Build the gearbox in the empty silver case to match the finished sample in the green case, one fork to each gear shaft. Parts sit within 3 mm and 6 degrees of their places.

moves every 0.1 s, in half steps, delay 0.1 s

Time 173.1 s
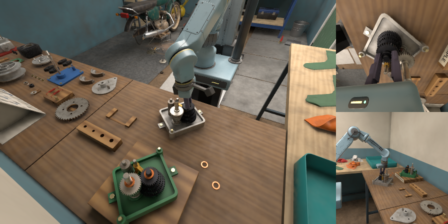C546 R516612360516598494467500406022e551518418

R500506502
hold
hold
R500500498500500500510
R498500496500500500506
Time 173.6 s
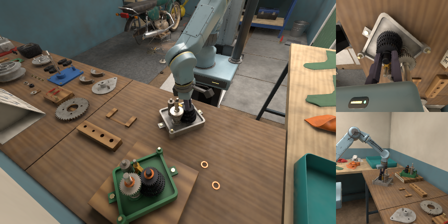C546 R516613360516598494467500406022e551519417

hold
hold
hold
hold
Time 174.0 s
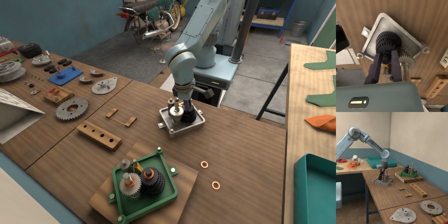C546 R515613360516598494467500406027e550519416

hold
hold
R502474498500502500503
R502448492500504498500
R507442466498510494500
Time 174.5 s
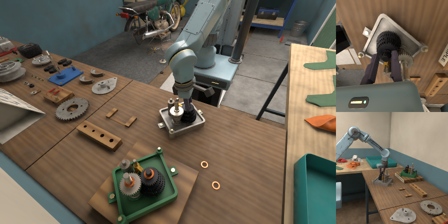C546 R516609359516598494466500406031e551518417

R514458434496516488500
R519498413493522484500
R517536409491524484500
R517556407491524484500
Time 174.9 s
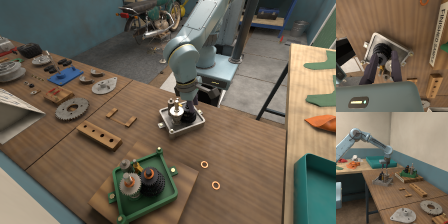C546 R518603347523597489456500410031e549521414

R519560409490524486500
R517562411490524486500
R515564411490524486500
R515566411488524486500
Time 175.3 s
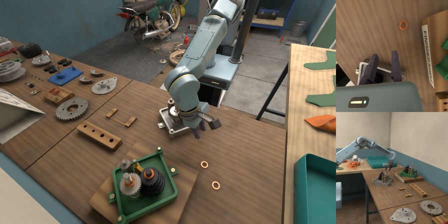C546 R522615327530593478440500420031e547537402

R515564417488522488500
R510556438490518492500
R507546458492512494500
R503526480
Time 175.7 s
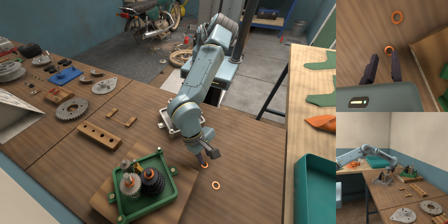C546 R525630309533588465427500431031e544554394

hold
R500500500
R500500500500502500500
hold
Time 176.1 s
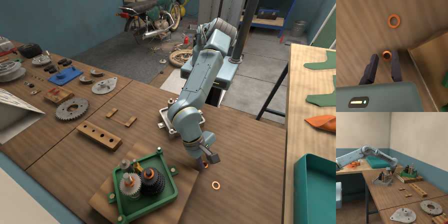C546 R525632307533587463426500432031e543557393

R500500500500500500500
R500502500
R500508500
R500514500
R500514500
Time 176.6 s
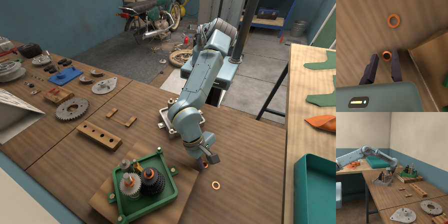C546 R525633307533587463426500433031e543557393

R500510500
hold
hold
hold
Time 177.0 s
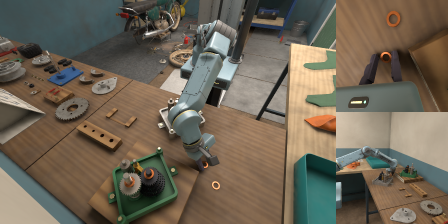C546 R525635307533587463426500433031e543558392

R500500500500500500469
hold
hold
hold
hold
